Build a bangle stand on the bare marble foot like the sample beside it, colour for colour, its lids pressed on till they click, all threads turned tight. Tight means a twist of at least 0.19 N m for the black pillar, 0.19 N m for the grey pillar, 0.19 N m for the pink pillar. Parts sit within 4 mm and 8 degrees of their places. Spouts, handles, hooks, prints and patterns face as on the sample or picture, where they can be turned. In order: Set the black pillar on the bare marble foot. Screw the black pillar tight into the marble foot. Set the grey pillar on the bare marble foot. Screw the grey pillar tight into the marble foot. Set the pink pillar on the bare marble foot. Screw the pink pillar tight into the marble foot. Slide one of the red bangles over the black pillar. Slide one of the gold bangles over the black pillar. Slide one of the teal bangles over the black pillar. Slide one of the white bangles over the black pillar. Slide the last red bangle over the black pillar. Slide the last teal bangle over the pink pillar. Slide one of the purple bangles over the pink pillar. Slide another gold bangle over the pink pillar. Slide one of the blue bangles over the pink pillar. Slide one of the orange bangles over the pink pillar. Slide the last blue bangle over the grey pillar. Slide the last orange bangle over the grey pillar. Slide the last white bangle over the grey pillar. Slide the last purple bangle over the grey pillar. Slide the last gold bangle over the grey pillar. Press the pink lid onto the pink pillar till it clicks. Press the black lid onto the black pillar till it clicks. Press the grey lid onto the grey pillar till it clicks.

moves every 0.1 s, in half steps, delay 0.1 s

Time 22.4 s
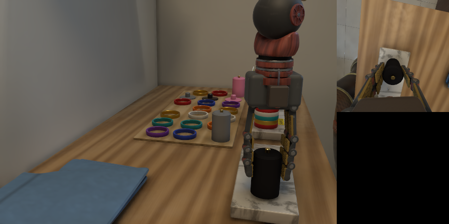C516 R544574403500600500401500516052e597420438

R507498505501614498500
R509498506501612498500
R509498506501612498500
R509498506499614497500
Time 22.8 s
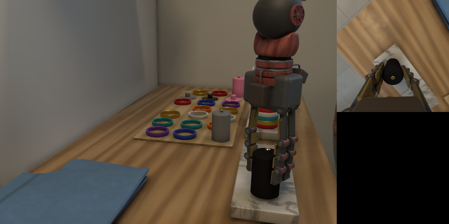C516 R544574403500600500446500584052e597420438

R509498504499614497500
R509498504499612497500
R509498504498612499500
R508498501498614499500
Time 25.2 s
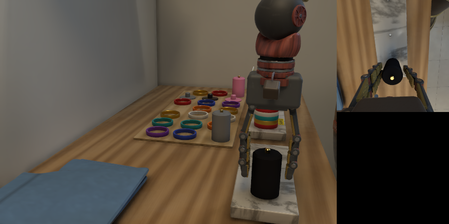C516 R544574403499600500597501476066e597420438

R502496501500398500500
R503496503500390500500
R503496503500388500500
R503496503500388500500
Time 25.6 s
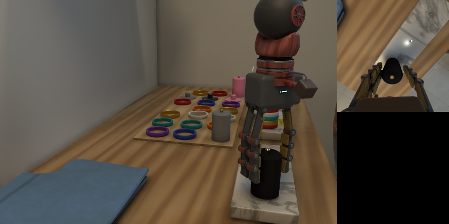C516 R544574403500600499587500549066e597420439

R502496501500388500500
R502496501500388500500
R502498501500388500500
R501498503500388500500
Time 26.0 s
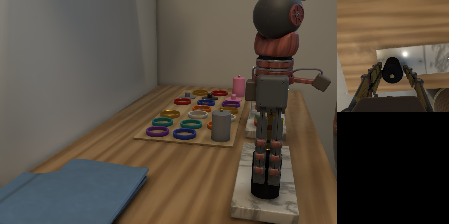C516 R544574403501600500522500598066e597420439

R503496503499388502500
R502496501499390502500
R502496501502390501500
R502496501502388501500
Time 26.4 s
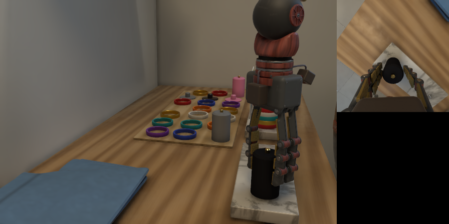C516 R544574403501600500443500582066e597420439

R502496501500388500500
R504496501500388500500
R503496503499388502500
R502496501499388502500
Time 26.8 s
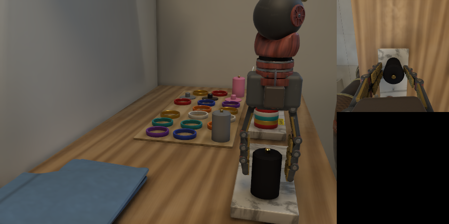C516 R545574403500600501400500503066e597420438

R502496501500390500500
R502496501500390500500
R501496503500388500500
R503496503500388500500
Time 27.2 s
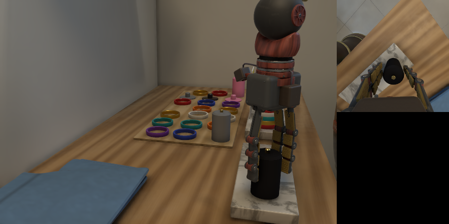C516 R544574403500600500423500436066e597420438

R504496501500392500500
R504496501499404502500
R502496501499424502500
R504498501500456500500
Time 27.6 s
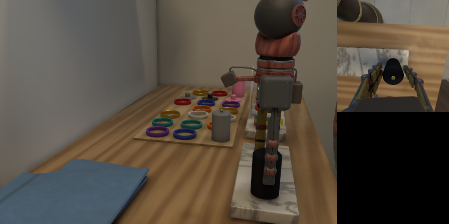C516 R544574403500600500488500401066e598420439

hold
R501496503
hold
hold
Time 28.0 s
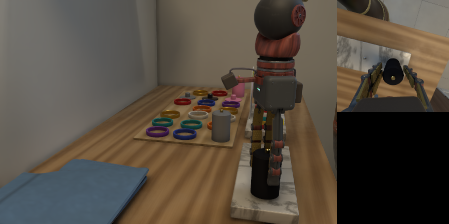C516 R544574403500600500500500400067e597420438

hold
R504496501500500500480
hold
hold
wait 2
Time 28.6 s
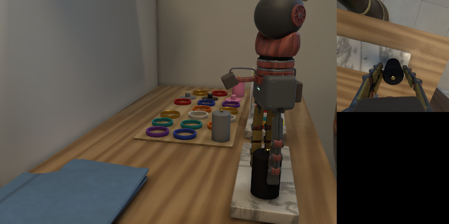C516 R544574403500600500500500400059e598420439

hold
hold
hold
R503498503500516500492
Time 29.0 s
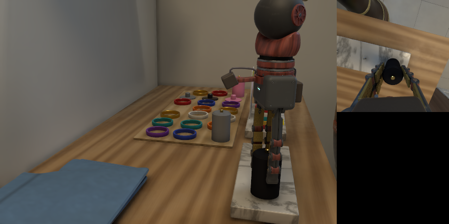C516 R544574403500600500500500400052e598420439

R503498503500544500500
R503498503500574500500
R503498503500598500500
R503498503500610500500
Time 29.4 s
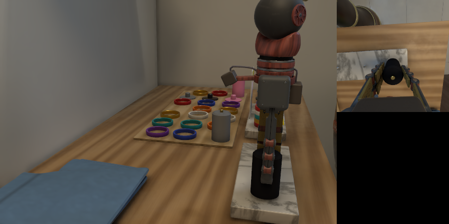C516 R544574403500600500462500408052e598420438

R502498505500612500500
R502498505500612500500
R504498506500612500500
R504498506500614500500
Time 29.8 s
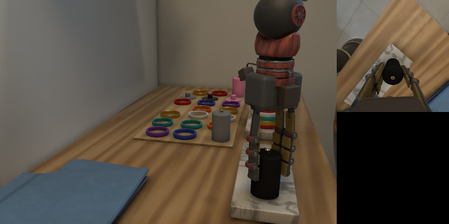C516 R544574403500600500406500465052e597420438

R506498507500614500500
R506498507500614500500
R506498507500614500500
R509498506501612498500
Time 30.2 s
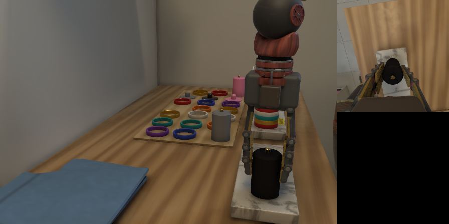C516 R544574403500600500411500546052e597420439

R509498506501612498500
R509498506501614498500
R509498504499614497500
R509498504499612497500
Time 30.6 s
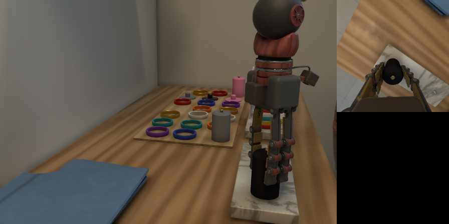C516 R544574403500600500485500599052e598420439

R509498504499612497500
R510498502498614499500
R508498501498614499500
R508498501496612499500
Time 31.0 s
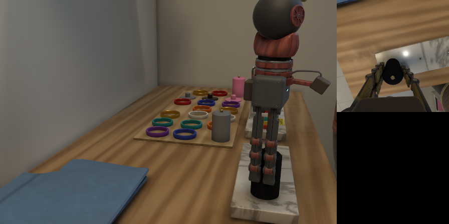C516 R544574403499600501554500584052e598420438

R508498501496612499500
R506498500498614499500
R507498498498614499500
R507498498497604501500
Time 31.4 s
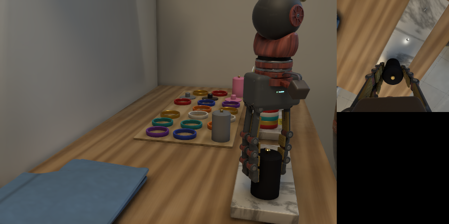C516 R544574404500600500599500517052e597420439

R504498500497590501500
R504498500500562500500
R504498500500530500500
hold
